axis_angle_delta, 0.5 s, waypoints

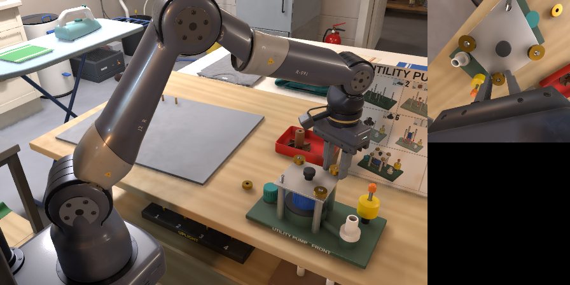R 455 -356 133, 0 0 -100, 40 92 0, 32. Base. Camera -275 -528 651, 70 47 -53, 54 -84 -4

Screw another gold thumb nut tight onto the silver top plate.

position: 0.0 0.0 0.0; rotation: 0.00 0.00 1.00 31.0
base: 0.0 0.0 0.0
